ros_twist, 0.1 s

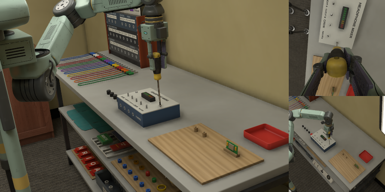R 651 -71 226, -1 0 -100, 99 15 -1, 30. Base. Camera -8 -1182 576, 44 83 -34, 86 -50 -8

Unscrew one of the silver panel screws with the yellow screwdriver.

twist: {linear: {x: 0.000, y: 0.000, z: 0.000}, angular: {x: 0.03, y: 0.00, z: 0.01}}
gripper: {position: 0.019}
cmd_vel: {linear: {x: 0.000, y: 0.000}, angular: {z: 0.00}}
